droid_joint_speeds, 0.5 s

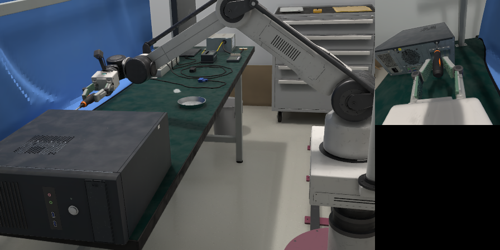R joints 8 55 120 82 100 89, 833 138 152, -4 99 -14, 100 4 0, 27. Torso joints 111. Camera 163 1339 563, 26 -89 -37, -96 -26 -6

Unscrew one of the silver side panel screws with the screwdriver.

[0.00, 0.06, 0.07, 0.19, 0.00, 0.04, 1.00, 0.000]
